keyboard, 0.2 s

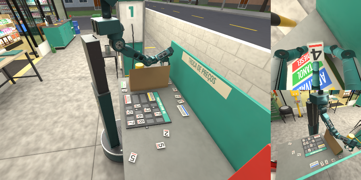R 314 672 1312, 8 99 10, 51 5 -86, 44, tips 0 -31 152, 26 15 152, -25 15 152. Base. Camera 819, -1 60 80, 100 2 0

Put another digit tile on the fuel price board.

> d9 r23 s11 i1 q2 l4 x15
